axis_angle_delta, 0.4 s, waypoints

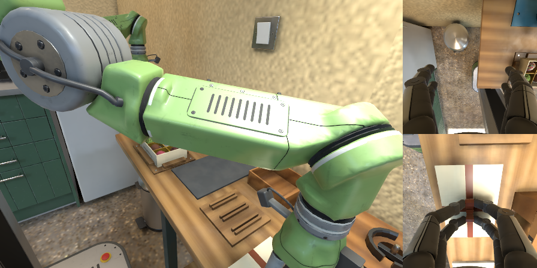R 385 -523 37, 0 0 -100, 100 0 0, 11, tips 18 -13 146, 18 13 146, -18 13 146, -18 -14 146. L 445 276 158, 0 0 -100, 0 -100 0, 126, tips 18 74 147, 18 -74 147, -18 -74 147, -18 74 147. Base. Camera 161 -583 388, 51 73 -45, 83 -56 3

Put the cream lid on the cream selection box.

right position: 0.4 1.1 7.1; gripper: 0.0; thumb: 0.0 1.0 -0.4; index: 0.0 -1.4 -0.6; middle: 0.0 -1.5 -0.6; ring: 0.0 1.4 -0.6
left position: 0.0 0.0 0.0
base: 0.0 0.0 0.0
